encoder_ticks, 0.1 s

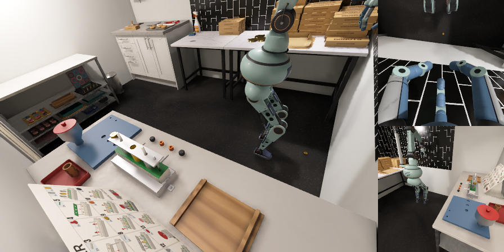R joints 0 -1 118 0 55 -60, 360 1 1062, 0 -1 -100, 50 87 -1, 40, tips 0 -28 146, 24 14 147, -24 14 147. Torso joints 271. Base. Camera 90 -1275 1397, -46 61 -65, 86 48 -17
2045,2037,3393,2044,2672,1368,40,0,-28,146,24,14,147,-24,14,147,271,0,0,2048

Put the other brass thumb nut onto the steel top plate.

2045,2038,3392,2045,2672,1368,40,0,-28,147,24,14,147,-25,14,147,271,-2,11,2063
